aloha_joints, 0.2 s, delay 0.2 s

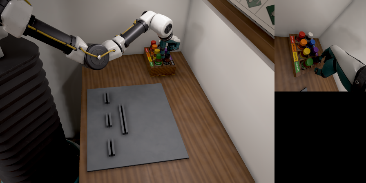R joints 36 31 68 31 -70 -9, 580 -475 125, -1 0 -100, 100 -5 -1, 20, tips 15 21 124, 15 69 124, 6 43 74, -10 40 66, -21 39 60. Torso joints 447. Base. Camera -311 -866 735, 63 39 -67, 55 -84 3
[0.625, 0.540, 1.188, 0.543, -1.228, -0.154, 0.21, 0.015, 0.021, 0.124, 0.015, 0.069, 0.124, 0.006, 0.043, 0.074, -0.010, 0.040, 0.066, -0.021, 0.039, 0.060, 0.447, 0.000, 0.000, 0.000]

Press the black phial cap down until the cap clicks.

[0.592, 0.559, 1.246, 0.562, -1.249, -0.128, 0.51, 0.015, 0.006, 0.124, 0.015, 0.098, 0.124, 0.006, 0.043, 0.075, -0.010, 0.040, 0.066, -0.021, 0.039, 0.059, 0.446, 0.000, 0.000, 0.000]
